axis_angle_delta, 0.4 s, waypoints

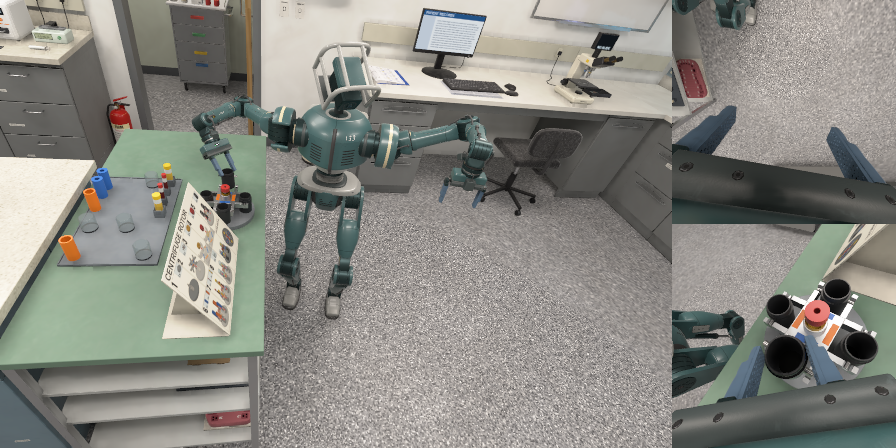R 198 -405 157, 41 56 -72, 80 -59 0, 49. L 335 473 285, 0 0 -100, 0 100 0, 110. Base. Camera 1432 38 1034, -76 2 -65, -9 99 13

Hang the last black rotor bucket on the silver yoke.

right position: 0.0 0.0 -3.4; rotation: -0.91 0.41 0.00 0.5; gripper: 4.0
left position: 0.0 0.0 0.0
base: 0.0 0.0 0.0
